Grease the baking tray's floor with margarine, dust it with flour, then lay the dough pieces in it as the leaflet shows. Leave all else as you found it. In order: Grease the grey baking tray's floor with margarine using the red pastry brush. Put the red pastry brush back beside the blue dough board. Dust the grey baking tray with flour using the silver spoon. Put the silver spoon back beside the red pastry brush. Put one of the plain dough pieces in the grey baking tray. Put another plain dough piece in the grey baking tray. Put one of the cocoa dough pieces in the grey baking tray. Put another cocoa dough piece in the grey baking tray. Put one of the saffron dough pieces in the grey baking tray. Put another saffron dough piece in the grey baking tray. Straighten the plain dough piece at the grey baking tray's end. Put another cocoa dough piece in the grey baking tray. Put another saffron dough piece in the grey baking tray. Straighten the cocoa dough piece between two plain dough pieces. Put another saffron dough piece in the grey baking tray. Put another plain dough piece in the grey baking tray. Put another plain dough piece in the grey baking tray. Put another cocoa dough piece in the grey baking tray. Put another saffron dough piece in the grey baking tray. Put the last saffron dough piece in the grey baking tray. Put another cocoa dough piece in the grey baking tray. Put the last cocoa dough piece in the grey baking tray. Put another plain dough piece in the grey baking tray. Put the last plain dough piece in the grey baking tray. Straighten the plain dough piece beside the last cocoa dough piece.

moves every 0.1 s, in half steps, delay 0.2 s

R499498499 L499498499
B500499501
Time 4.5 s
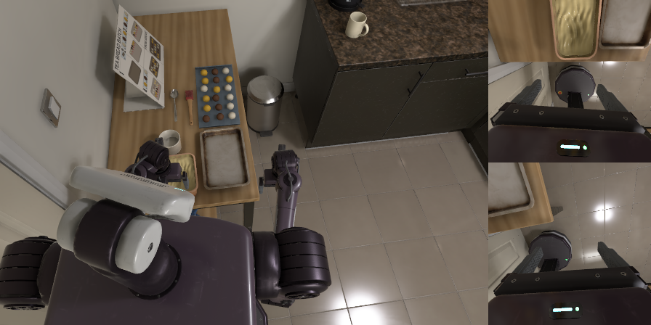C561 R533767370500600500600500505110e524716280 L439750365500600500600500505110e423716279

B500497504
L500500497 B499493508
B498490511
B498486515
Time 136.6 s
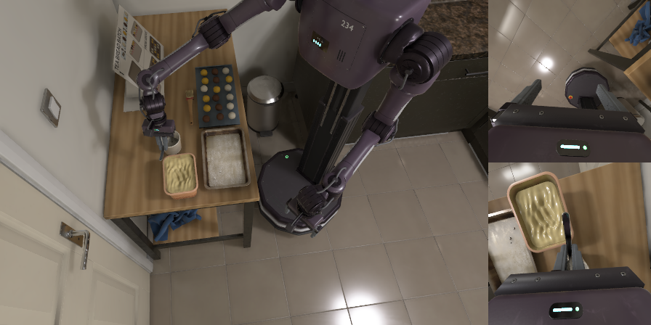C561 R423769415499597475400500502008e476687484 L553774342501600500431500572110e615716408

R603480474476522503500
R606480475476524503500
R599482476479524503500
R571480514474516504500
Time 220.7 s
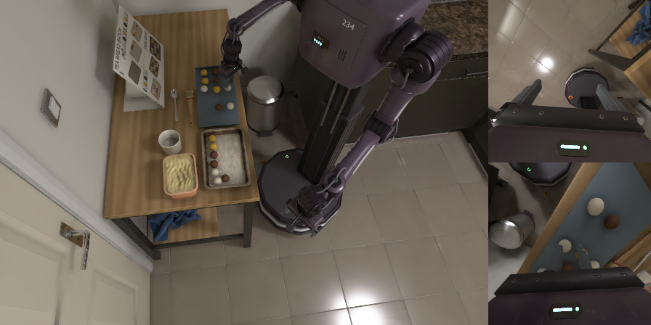C561 R483787516489599497435491424025e552683548 L553774342501600500431500572110e614716407

hold
hold
hold
hold
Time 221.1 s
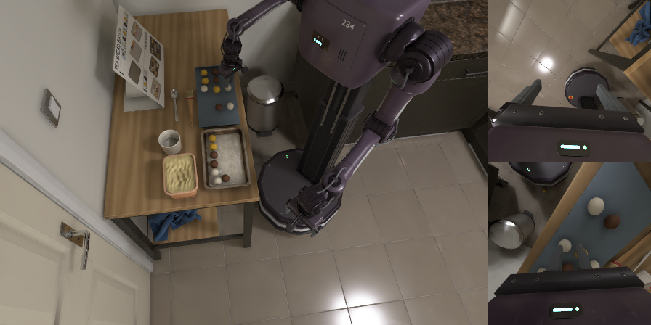C561 R483787516489599497435491424025e552683548 L553774342501600500431500572110e614716407

hold
hold
hold
hold
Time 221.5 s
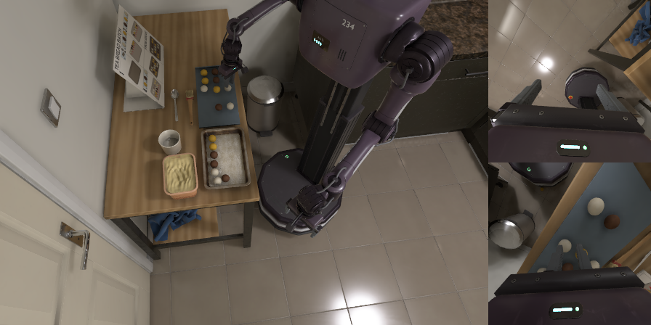C561 R483787516489599497435491424025e552683548 L553774342501600500431500572110e614716407

hold
hold
hold
hold
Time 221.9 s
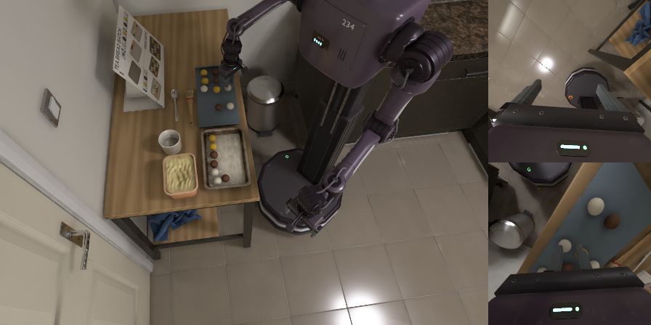C561 R483787516489599497435491424025e552683548 L553774342501600500431500572110e614716407

hold
hold
hold
hold
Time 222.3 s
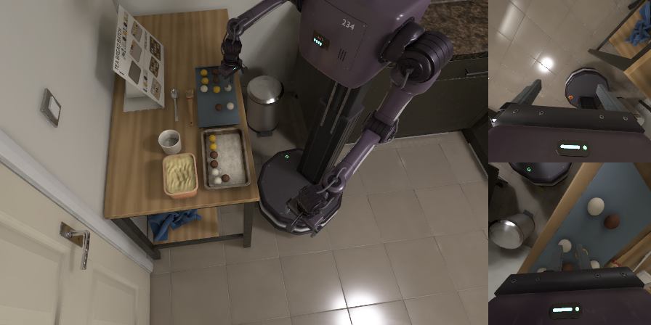C561 R483787516489599497435491424025e552683548 L553774342501600500431500572110e614716407

hold
hold
hold
hold
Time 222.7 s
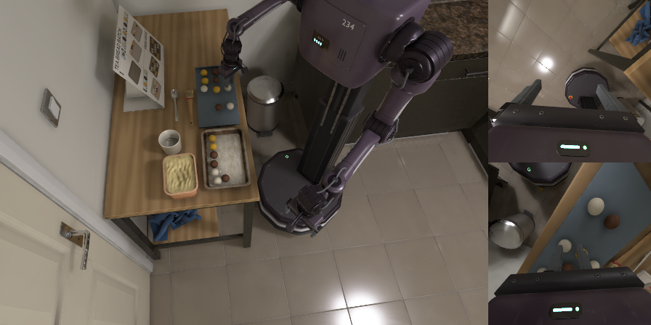C561 R483787516489599497435491424025e552683548 L553774342501600500431500572110e614716407

hold
hold
hold
hold
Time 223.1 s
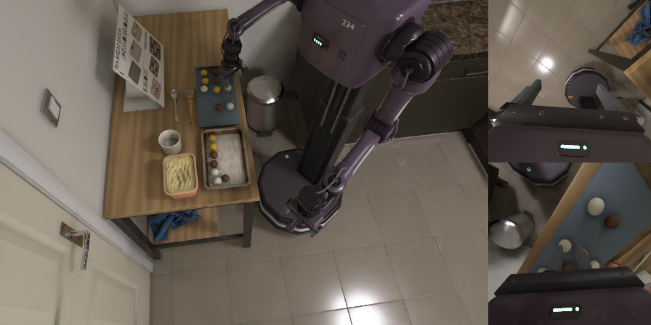C561 R483787516489599497435491424025e552683548 L553774342501600500431500572110e614716407

hold
R510490508501516499519
R518484517501532499500
R523490520501536499500
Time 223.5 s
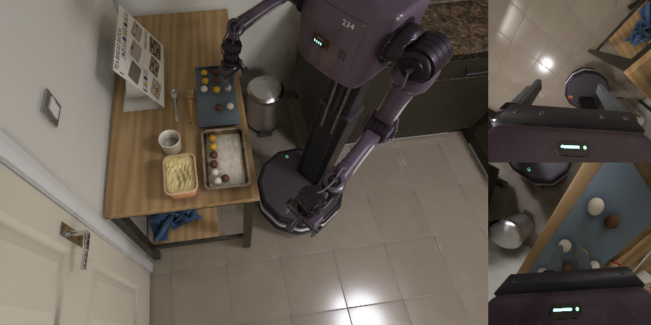C561 R483787516489599497435491424025e552683548 L553774342501600500431500572110e614716407

R523498522503538497500
R521502524502538496500
R521502524500538497500
R523500525500538497500
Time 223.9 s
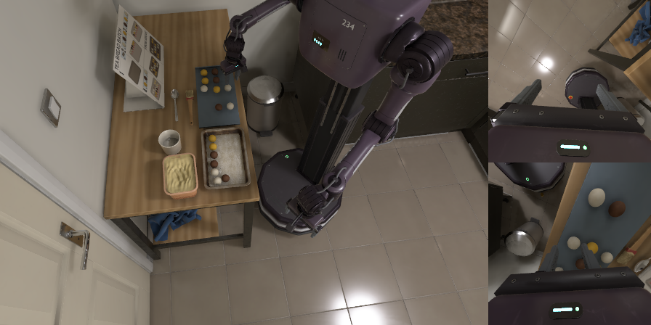C561 R487785521491600502418493444044e558683545 L553774342501600500431500572110e614716407

R524498530499538496500
R524498530499536496500e521510481
R525498531499536496500
R529498533499538496500
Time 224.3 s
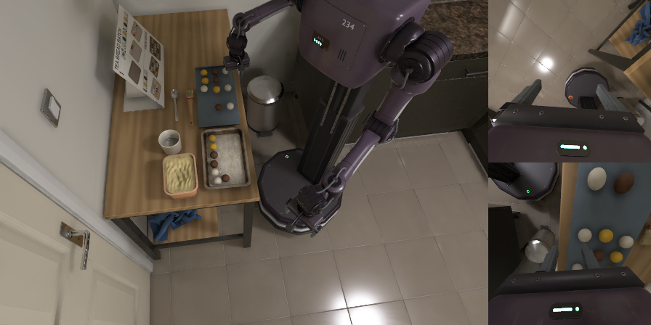C561 R491785526495600503405496470044e563685542 L553774342501600500431500572110e614716407

R534496534497538497500
R540492539497536497500e537508469
R550490544497536497500e545512457
R565488549497538500500e554510443
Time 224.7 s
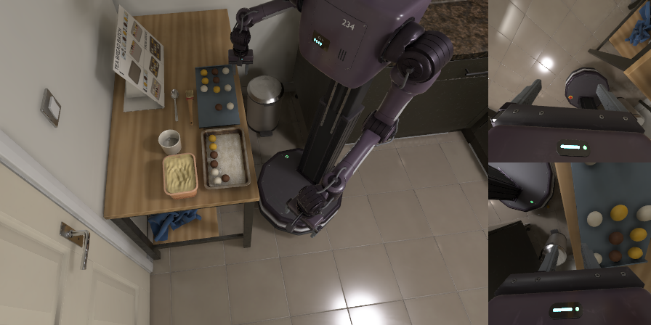C561 R497785533498600503400498499044e568686538 L553774342501600500431500572110e614716407

R575484554499538501500e558510432
R572484548499536501500e545502449
R557488537499534499500e530494473
R531494523499522499500
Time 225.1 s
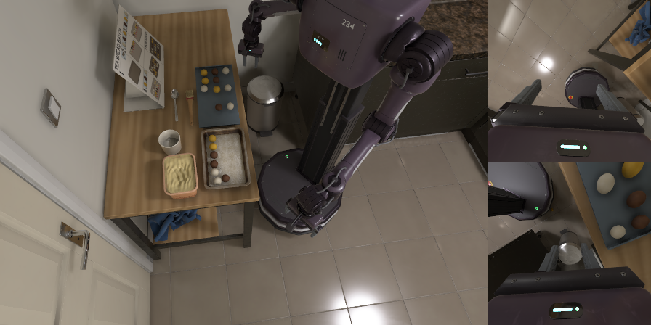C561 R511782544500600501404499528044e580688526 L553774342501600500431500572110e614716407

hold
hold
hold
hold
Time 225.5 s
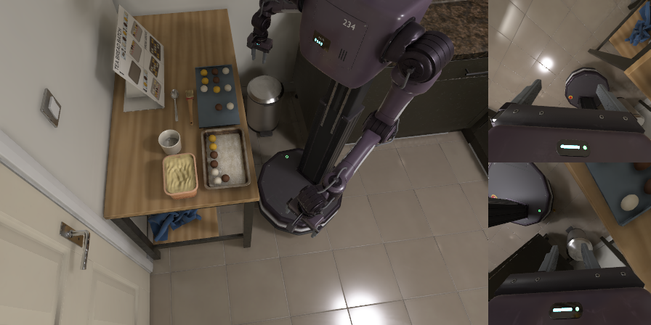C561 R518781550500600500410500544044e584687523 L553774342501600500431500572110e614716407

hold
R479504522512496489506
R457508544522492477500
R442510555523490471500
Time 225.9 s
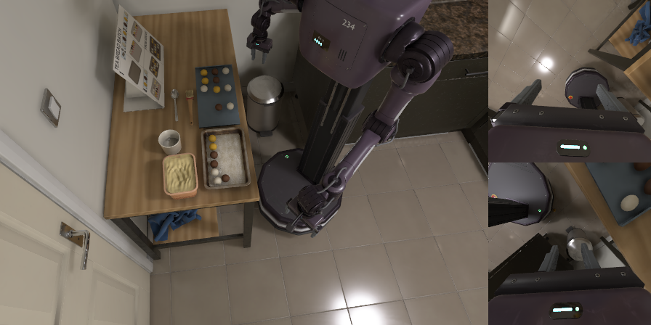C561 R518781550501600501410501543044e584687523 L553774342500600500431500572110e614716407

R443510556524492473500
R465508545528492477500
R493506528533490483500
R514504512536488489500
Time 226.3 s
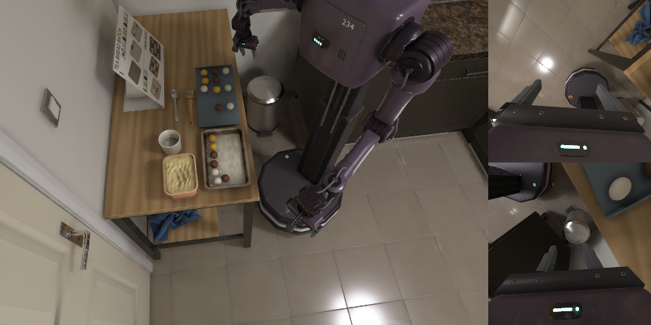C561 R506783562520596520408511538050e565692535 L552774343501600500431501572110e614716407

R527502503536488495500
R534502499536488498500
R537504496537488499500
R540504494537488499500
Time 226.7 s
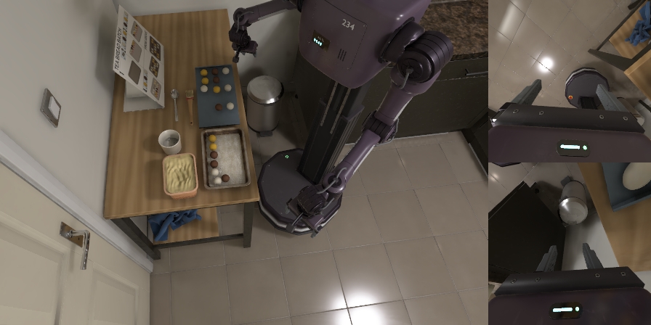C561 R509784564525585546406509533050e562689539 L553774342501600500431500572110e614716407

R541504495536486498500
R545502500534486499500
R547500504534486499500
R543498512533484498500
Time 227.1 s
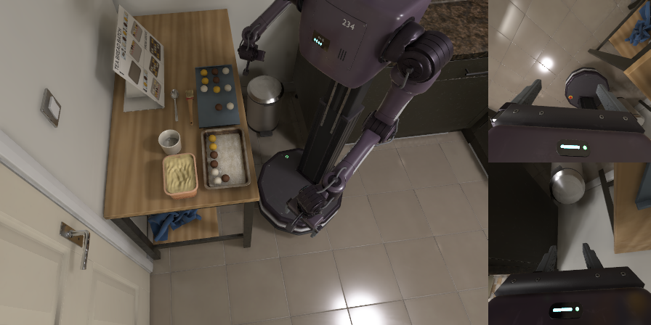C561 R517786563520568570403502525050e557680548 L553774342501600500431500572110e614716407

R534496517530484495500
R521496511519490497500
hold
R504500502
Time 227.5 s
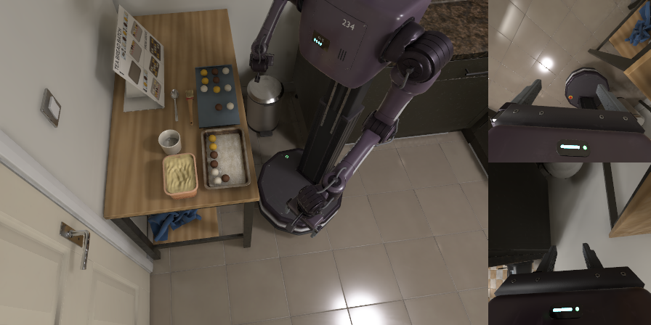C561 R526785566512549586401500514050e545679552 L553774342501600500431500572110e614716407

hold
B500501500
B502507500
B505518500
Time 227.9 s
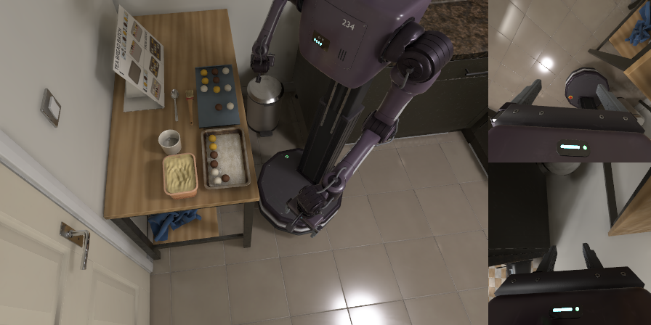C561 R526785566512548587401500513050e543679552 L553774342501600500431500572110e614716407

B509531500
B512543500
B514551500
B516556500
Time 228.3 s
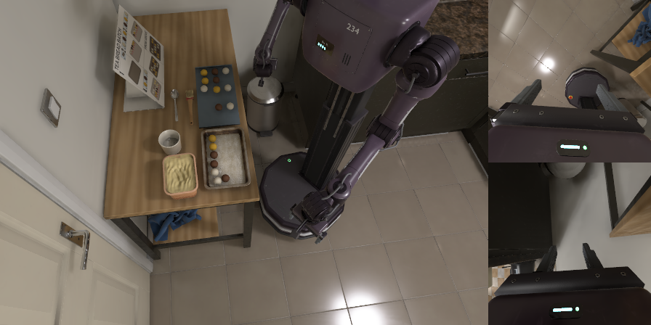C561 R530786558512549586401500514050e547679545 L557774334501600499431501572110e618716400

B516558500
B516557500
B514552500
B512545500
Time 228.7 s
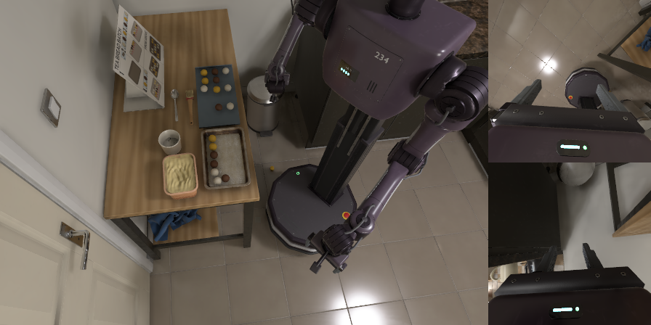C561 R543785534512548587401500514050e559679523 L570774310500600500431500572110e630716378

B510535500
B507523500
B503510500
hold
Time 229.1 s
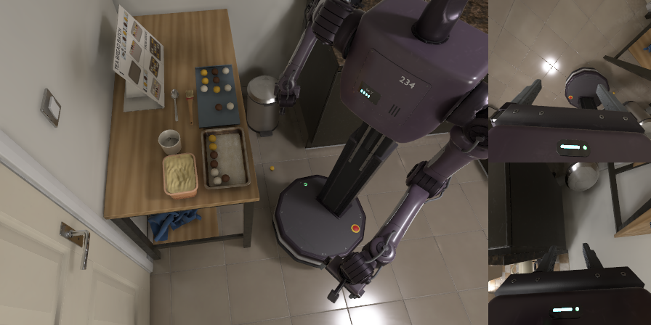C561 R553785517512548587401499513050e569679504 L579774293500600500431500572110e640716360

hold
hold
hold
R505496493
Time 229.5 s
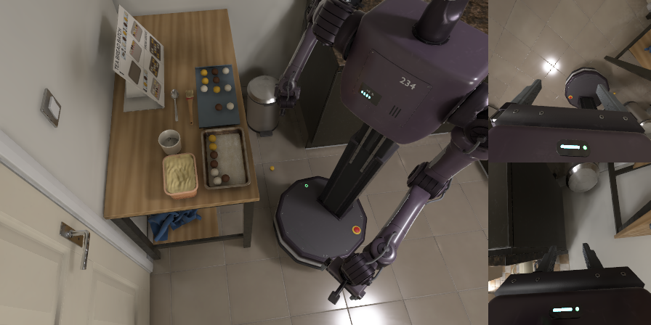C561 R552785517512549587401500513050e570679502 L579774293501600500431501572110e641716357

hold
hold
hold
hold
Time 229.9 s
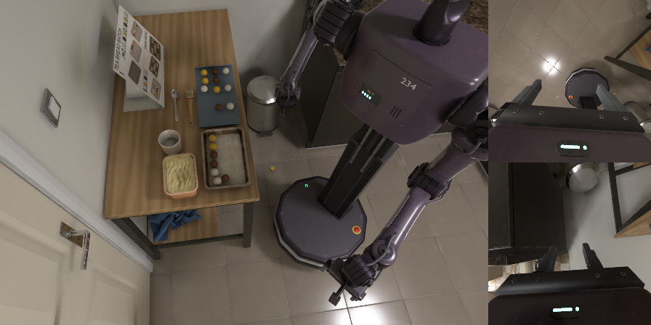C561 R553785516512548587401500513050e570679502 L580774292501600500431500572110e641716357

hold
R503502500 L503502500
R504506499e500508500 L504508499e500508500
R501512499e501516501 L503514500e500516500
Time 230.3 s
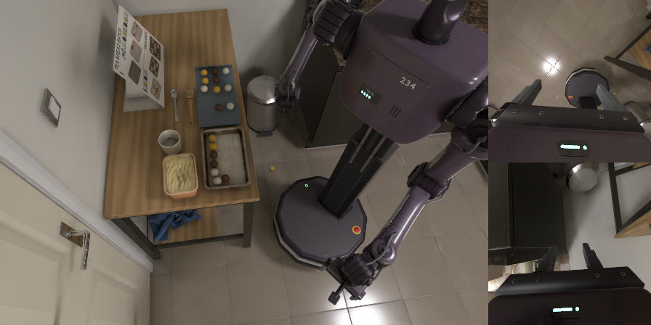C561 R552785516512548587401500514050e570679502 L579774293501600500431500572110e641716357

R501520499e501522501 L501520499e500524500
R503526500e501528501 L500526500e500528500
R503532500e500534500 L503534500e500534500
R503538500e500538500 L503538500e500538500
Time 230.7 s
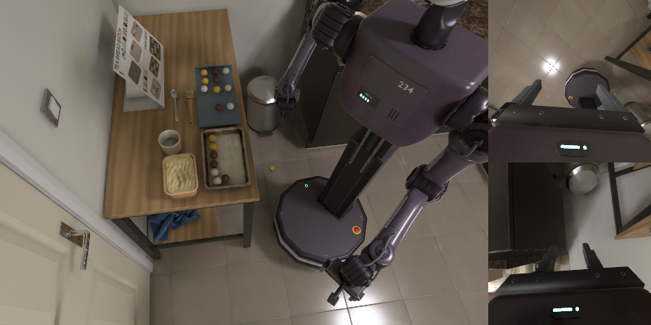C561 R552789516512548587401500513050e570683502 L579778292501600500431500572110e641719357

R503544500e499544499 L503544500e500540500
R501550499e496548496 L503550500e501540499
R500546500e497544497 L503546500e501540499
R501540501e499540499 L503540500e500540500
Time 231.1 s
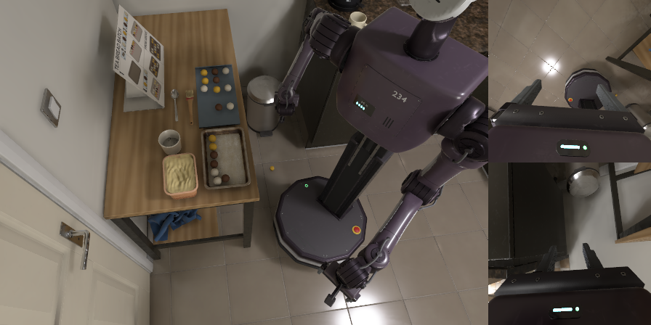C561 R553799516512548587401500514050e570691501 L579788293501600500431500572110e641728357

R503538500e500540500 L503538500e500540500
R503538500e501540501 L503538500e500540500
R503538500e501540501 L500538500e500540500
R503540500e500540500 L500540500e500540500
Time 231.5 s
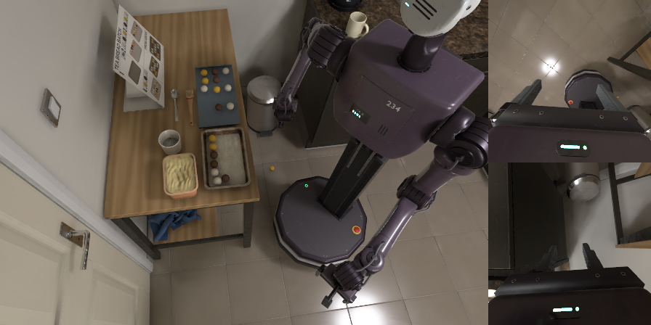C561 R552808516512548587401500513050e569701501 L579797293501600500431500572110e641737357

R503542500e500542500 L503542500e500540500
R503538500e501540501 L503540500e500540500
R501538499e500540500 L503540500e500540500
R503538500e500540500 L503538500e500540500
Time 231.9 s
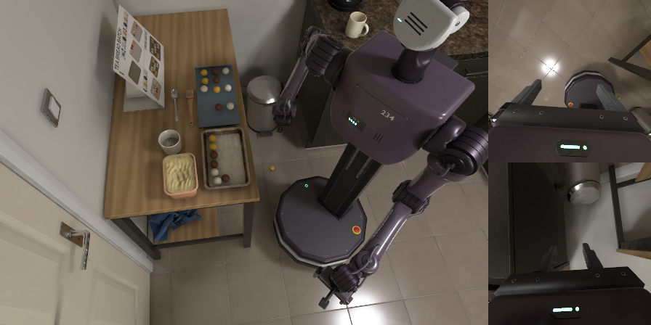C561 R552818516512548587401500514050e569710501 L579806293501600500431500572110e641746357

R503538500e501538501 L503536500e500540500
R500536500e501538501 L501536499e499540501
R503540500e500542500 L501542499e500540500
R503540500e500542500 L501542501e500540500
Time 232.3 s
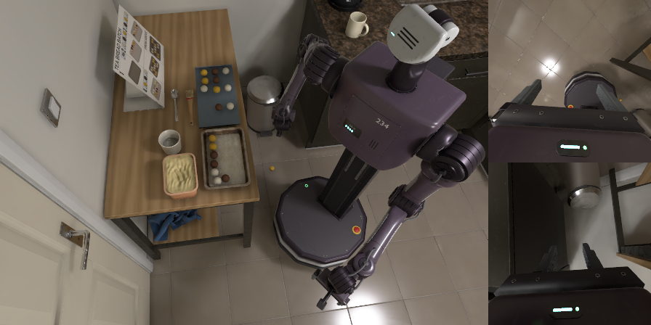C561 R552826516512548587401500513050e569719501 L579815292501600500431500572110e641755357

R501538499e500540500 L501538501e500540500
R500538500e501538501 L503536500e500540500
R501540501e500540500 L503540500e500540500
R503540500e500540500 L503540500e500540500
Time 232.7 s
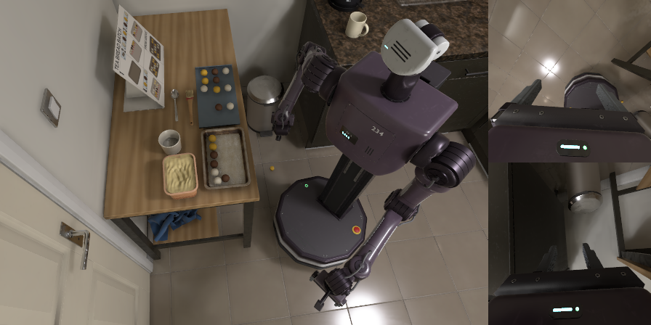C561 R552835516512548587401500513050e569728501 L579824293501600500431500572110e641764357

R501538499e500540500 L501538499e500540500
R503540500e500540500 L501540499e500540500
R501540501e500540500 L501540501e500540500
R500536500e500538500 L501538501e500540500
